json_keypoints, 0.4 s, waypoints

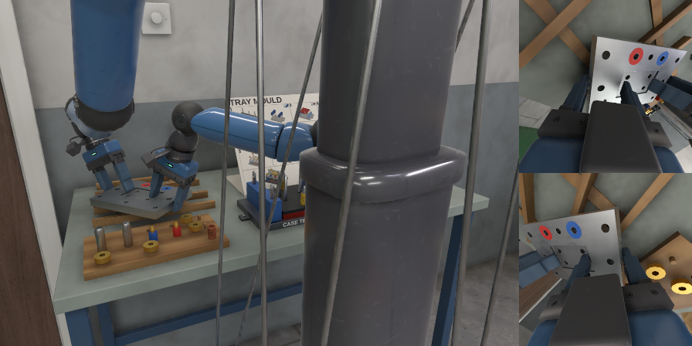R 442 113 50, 30 23 -92, -73 -57 -38, 61. L 559 206 55, -31 -24 -92, -72 -57 39, 61. Base. Camera -386 300 384, 83 -45 -31, -48 -88 -1
{"right": {"points": [405.5, 84.8, 161.2, 471.0, 136.0, 65.8, 412.2, 89.6, 34.9]}, "left": {"points": [596.5, 234.6, 165.1, 530.1, 182.5, 70.6, 588.8, 228.6, 38.8]}, "base": [0.0, 0.0, 0.000]}

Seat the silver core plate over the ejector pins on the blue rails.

{"right": {"points": [406.5, 87.0, 164.7, 473.3, 139.3, 71.0, 416.0, 94.5, 38.8]}, "left": {"points": [593.7, 232.2, 164.5, 526.5, 179.9, 71.1, 583.9, 224.7, 38.6]}, "base": [0.1, -0.1, 0.000]}
